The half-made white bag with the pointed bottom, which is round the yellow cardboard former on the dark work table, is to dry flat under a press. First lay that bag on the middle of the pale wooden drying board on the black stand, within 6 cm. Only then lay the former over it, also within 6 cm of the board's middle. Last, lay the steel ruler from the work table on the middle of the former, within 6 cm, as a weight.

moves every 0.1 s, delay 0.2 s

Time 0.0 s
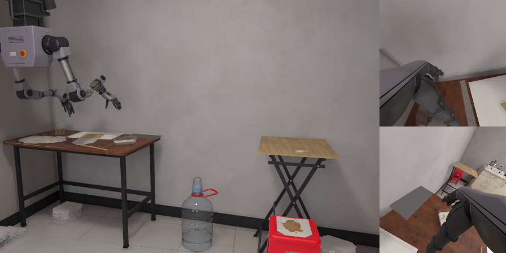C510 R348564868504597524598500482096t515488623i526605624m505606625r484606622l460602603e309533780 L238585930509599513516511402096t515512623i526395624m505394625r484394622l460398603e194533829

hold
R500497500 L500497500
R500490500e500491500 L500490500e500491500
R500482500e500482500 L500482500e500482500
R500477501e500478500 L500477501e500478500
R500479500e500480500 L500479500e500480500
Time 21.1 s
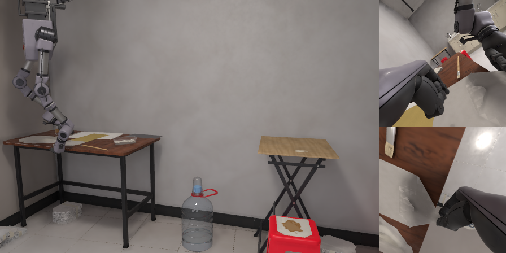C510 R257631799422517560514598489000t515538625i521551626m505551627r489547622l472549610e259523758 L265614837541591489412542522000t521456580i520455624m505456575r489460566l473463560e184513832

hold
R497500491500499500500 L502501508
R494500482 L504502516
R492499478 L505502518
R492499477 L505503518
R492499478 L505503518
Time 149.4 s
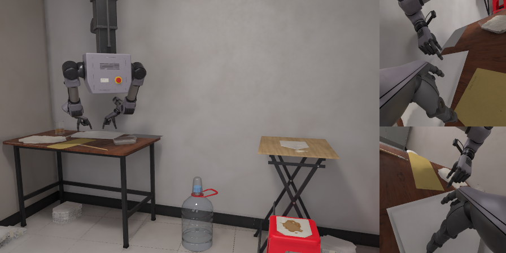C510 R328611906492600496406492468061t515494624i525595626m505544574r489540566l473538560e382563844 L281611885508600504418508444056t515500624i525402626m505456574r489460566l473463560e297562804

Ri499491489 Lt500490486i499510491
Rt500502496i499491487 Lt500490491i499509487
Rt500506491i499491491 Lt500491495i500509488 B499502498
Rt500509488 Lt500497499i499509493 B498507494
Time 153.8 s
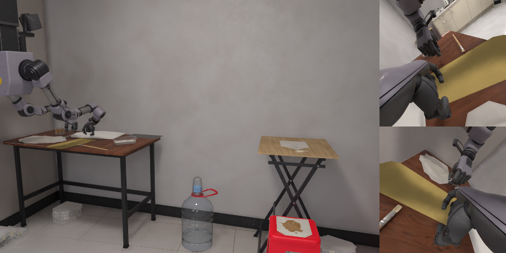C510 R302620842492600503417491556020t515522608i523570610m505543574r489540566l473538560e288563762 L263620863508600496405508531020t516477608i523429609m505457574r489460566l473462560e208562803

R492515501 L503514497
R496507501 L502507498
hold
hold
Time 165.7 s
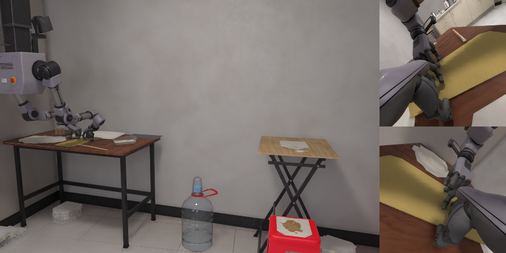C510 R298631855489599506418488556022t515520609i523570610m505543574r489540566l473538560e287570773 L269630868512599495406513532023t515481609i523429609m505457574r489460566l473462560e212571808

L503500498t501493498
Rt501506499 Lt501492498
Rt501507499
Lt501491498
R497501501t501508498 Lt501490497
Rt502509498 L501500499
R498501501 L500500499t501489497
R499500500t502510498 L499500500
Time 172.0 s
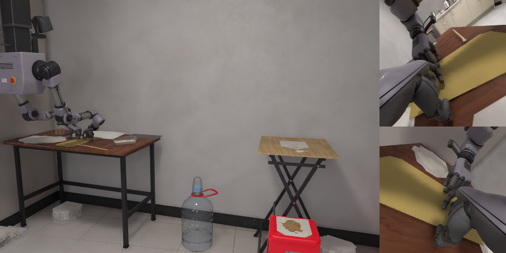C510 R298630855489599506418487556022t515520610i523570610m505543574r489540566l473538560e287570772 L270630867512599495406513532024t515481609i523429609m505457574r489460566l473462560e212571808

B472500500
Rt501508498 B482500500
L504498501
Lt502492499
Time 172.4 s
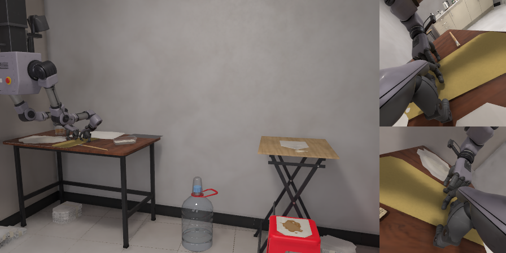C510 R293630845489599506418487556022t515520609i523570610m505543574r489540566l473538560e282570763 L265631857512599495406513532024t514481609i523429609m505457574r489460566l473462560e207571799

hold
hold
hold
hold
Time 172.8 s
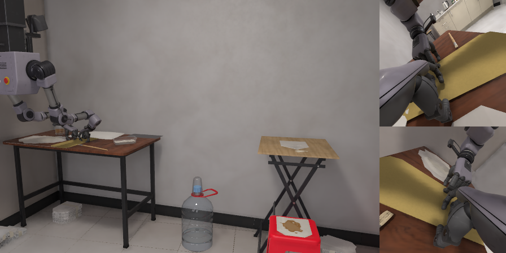C510 R293630846489599506418487556022t515520609i523570610m505543574r489540566l473538560e282570763 L265630858512599495406513532024t515482610i523429609m505457574r489460566l473462560e208571799

hold
Lt501491498
hold
hold
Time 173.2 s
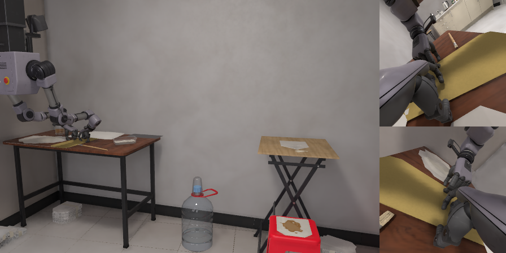C510 R293630846489599506418487556022t515520609i523570610m505543574r489540566l473538560e282570763 L265630858512599495406513532024t515482610i523429609m505457574r489460566l473462560e208571799

R497497502 L503498499
R496494503t501507498 L504494499
R496491504 L505491500
R497490505 L505491500
R497490505 L505491500
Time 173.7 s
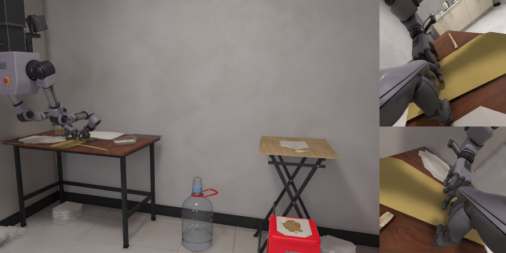C510 R293629846489599506418487556023t515519609i523570610m505543574r489540566l473538560e282570763 L265628858512599495406513532024t515482610i523429609m505457574r489460566l473462560e208571799

R497491504 L505491501
R497491504 L505491501
R497490505t502509498 L505491500
R497490505 L506491500
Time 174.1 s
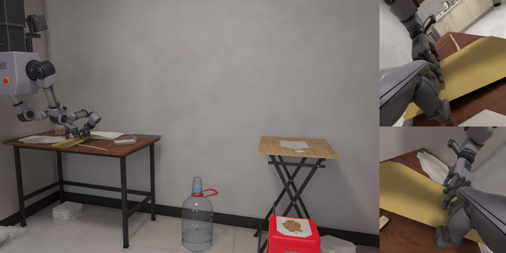C510 R293625847489599506418488556024t514518610i523570610m505543574r489540566l473538560e281569764 L266625859512599495406513532025t515482610i523429609m505457574r489460566l473462560e209570799

R496491504 L505490501
R496491504 L505490501
R496491504 L505491500
R497493504 L505493500t502489498
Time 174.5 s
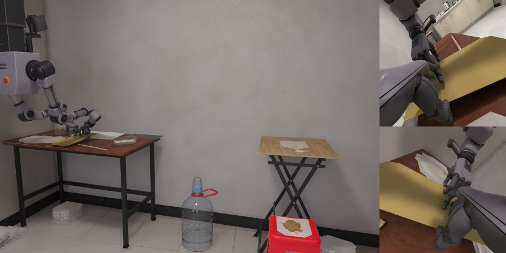C510 R293621848489599506418488556025t514517610i523570610m505543574r489540566l473538560e281569765 L267621860512599495406513532026t514483610i523429609m505457574r489460566l473462560e209570800

hold
hold
R496499501
hold
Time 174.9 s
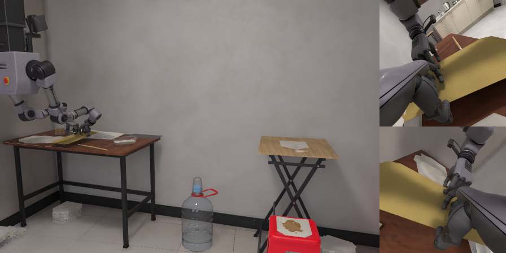C510 R294619849489599506418488556025t514517610i523570610m505543574r489540566l473538560e281569766 L267619860512599495406513532026t515484610i523429609m505457574r489460566l473462560e210570800

Rt503511498
hold
hold
Rt502512498
hold
hold
Lt501488497
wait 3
Rt501512497 Lt502488498
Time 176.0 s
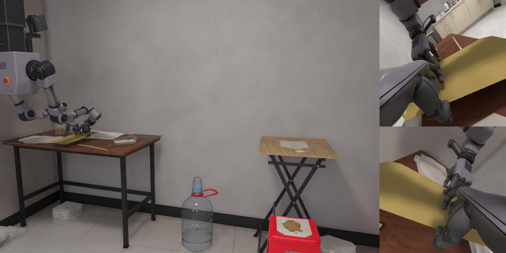C510 R294619849489599506418488556025t515517610i523570610m505543574r489540566l473538560e281569766 L267619860512599495406513532026t514484610i523429609m505457574r489460566l473462560e210570800

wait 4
Rt503511498
hold
hold
hold
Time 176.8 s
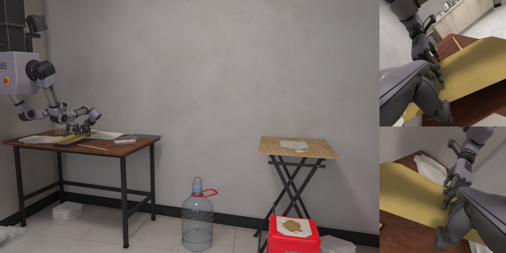C510 R294619849489599506418488556025t514517610i523570610m505543574r489540566l473538560e281569766 L267619860512599495406513532026t514484610i523429609m505457574r489460566l473462560e210570800

hold
Lt502487498
hold
hold
Lt502488497
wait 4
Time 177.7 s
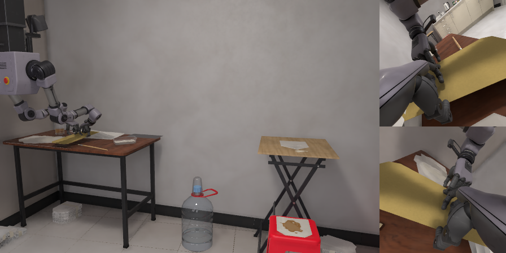C510 R294619849489599506418488556025t514516610i523570610m505543574r489540566l473538560e281569766 L267619860512599495406513532026t514483610i523429609m505457574r489460566l473462560e210570800

hold
hold
hold
Lt502489497
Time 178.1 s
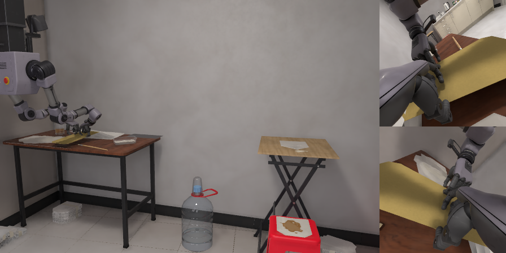C510 R294619849489599506418488556025t514516610i523570610m505543574r489540566l473538560e281569766 L267619860512599495406513532026t515483610i523429609m505457574r489460566l473462560e210570800

hold
hold
Lt502489498
hold
hold
hold
hold
hold
Lt501489497
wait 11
Lt502489498
hold
hold
hold
Rt502511497
hold
hold
hold
hold
hold
hold
hold
hold
Lt501489498
hold
Rt501511498
hold
hold
R496506501 L503506497
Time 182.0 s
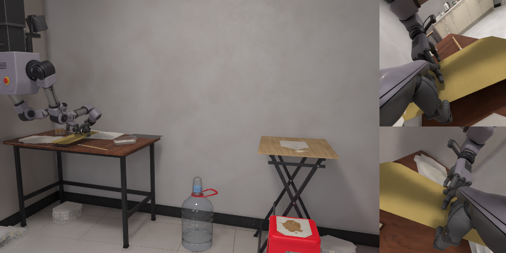C510 R294619849489599506418488556025t514517610i523570610m505543574r489540566l473538560e281569766 L267619860512599495406513532026t514484610i523429609m505457574r489460566l473462560e210570800

R495513500 L502512496
R494516498t503511498 L502514495
R494515499 L502513496
R495515499 L502514496
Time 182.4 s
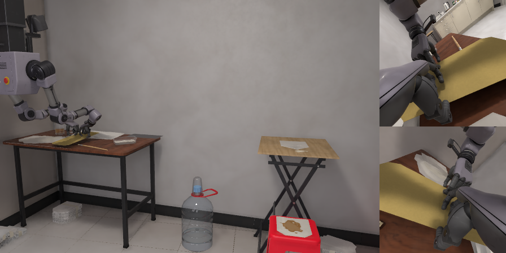C510 R293623848489599506418488556025t514516610i523570610m505543574r489540566l473538560e281569765 L267622860512599495406513532026t514484610i523429609m505457574r489460566l473462560e209570800

R496514499 L502514497t502489497
R501509497 L499510498
R506505496 L496507501
R508499496t501509498 L493503503t502491498
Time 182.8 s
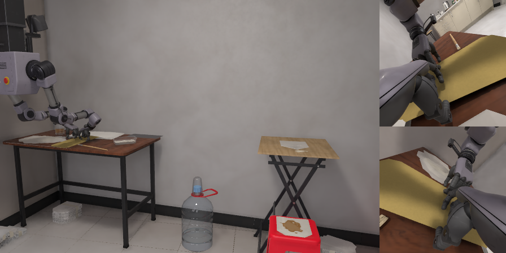C510 R293629847489599506418487556025t515517610i523570610m505543574r489540566l473538560e283569764 L266628859512599495406513532026t514483610i523429609m505457574r489460566l473462560e208570800

R508493496t501505498 L491498504
R508489496t500501499 L492493504t500498500
R508487496t499497500 L494488503t500502500
R508487497t499496500 L496487502t499504500
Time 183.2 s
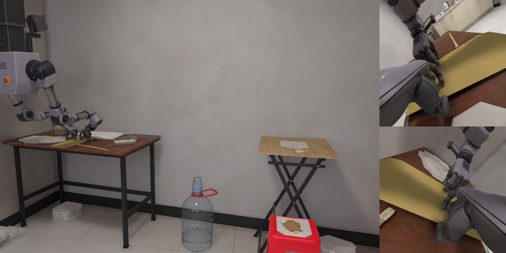C510 R297627845489599507418487556015t517527608i523570610m505543574r489540566l473538560e285570762 L263629860513599495406514532016t516474608i523429609m505457574r489460566l473462560e206571801

R508487496t499497500 L496487502
R508488496 L495487502
R509488496 L495486502
R509488496 L495487502
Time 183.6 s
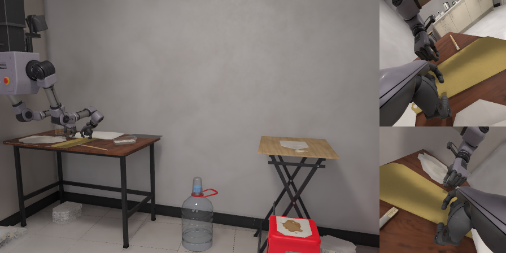C510 R300621843489599507418487556019t515523608i523570610m505543574r489540566l473538560e286571761 L261623861513599495406514532019t515477608i523429609m505457574r489460566l473462560e204571800

R509488496 L496487503
R509488496 L495487503
R509488496 L495486503
R509488496 L495487502
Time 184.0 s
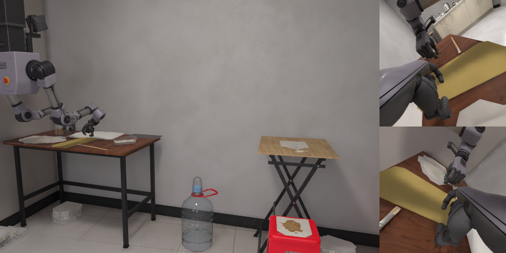C510 R304616842489599507418487556019t515523608i523570610m505543574r489540566l473538560e289571760 L259617862513599495406514532020t515477608i523429609m505457574r489460566l473462560e203572801

R508489496 L496487502
R505493498 L498493501
hold
hold
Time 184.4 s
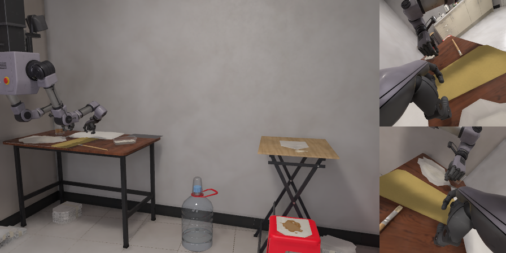C510 R308611840489599507418487556019t515523608i523570610m505543574r489540566l473538560e292571759 L257611863513599495406514532020t515477608i523429609m505457574r489460566l473462560e202572801

hold
R500498500 L500498500
R500492500e500492499 L500492500e499492500
R500484500e500483499 L500484500e499483500
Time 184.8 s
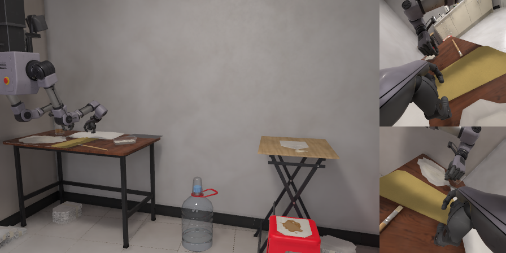C510 R308611840489599507418487556019t515523608i523570610m505543574r489540566l473538560e292571759 L257611863513599495406514532020t515477608i523429609m505457574r489460566l473462560e202572802

R500478500e500479500 L500477500e500479500
R500474500e500480500 L500474500e500480500
R500476500e500480500 L500477500e500480500
R500480500e500480500 L500480500e500480500
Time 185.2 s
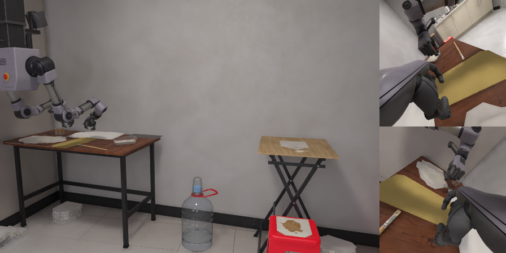C510 R308601840489599507418487556019t515523608i523570610m505543574r489540566l473538560e292563759 L257601863513599495406514532020t515477608i523429609m505457574r489460566l473462560e202563802

R500481500e500480500 L500481500e500480500
R500482500e500480500 L500481500e500480500
R500482500e500480500 L500482500e499480500
R500487500e500481499 L500487500e499481500
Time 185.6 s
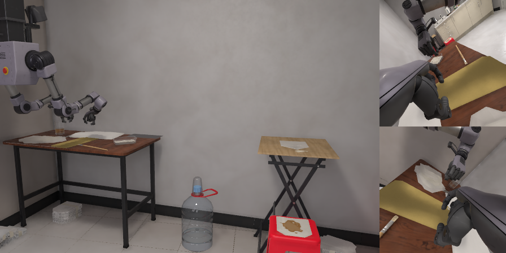C510 R308592840489599507418487556019t515523608i523570610m505543574r489540566l473538560e292554759 L257592863513599495406514532020t515477608i523429609m505457574r489460566l473462560e202555802

R500494500e500489499 Le499489500
hold
hold
hold
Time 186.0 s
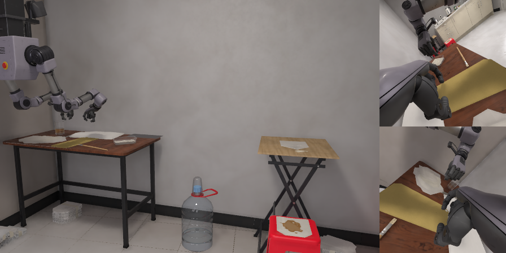C510 R308589840489599507418487556019t515523608i523570610m505543574r489540566l473538560e292549759 L257590863513599495406514532020t515477608i523429609m505457574r489460566l473462560e202550802

hold
R493516481499502499500 L509509503500492495500
R485533461498504497500 L518520507501483490500
R481539449497504496500 L517525505501480488500
R482534449497504496500 L516523507501479488500
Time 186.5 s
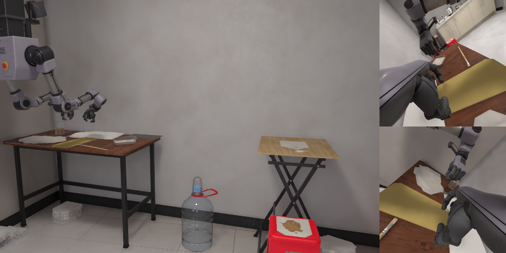C510 R306594835490599506419489558019t515523608i523570610m505543574r489540566l473538560e287553750 L260592865518598496405518524020t515477608i523429609m505457574r489460566l473462560e201551799

R484529450496504496500 L513521510501479489500
R484526447496504496500 L509521509501479490500
R483522445496503495500 L504521508501479491500
R483519442496503495500 L500521509501478491500
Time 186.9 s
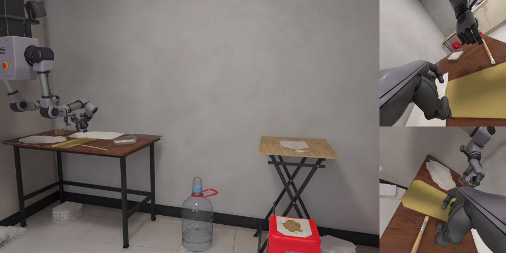C510 R299608812497600501423496563019t515522608i523570610m505543574r489540566l473538560e275557730 L267602868534594505406534495020t515477608i523429609m505457574r489460566l473462560e198553793

R484514443496503495500 L496521508501477492500
R486509447496503495500 L493519507501479494500
R492505467497502496500 L495512504501487496500
R498502490
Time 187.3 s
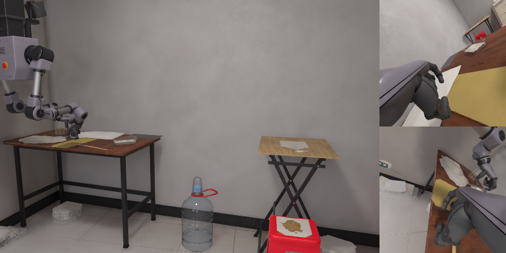C510 R292616786504600496426506567019t515522608i523570610m505543574r489540566l473538560e262553708 L267611873541589518418545465020t515477608i523429609m505457574r489460566l473462560e196555786

L501500503
L501500501500499500500
hold
hold
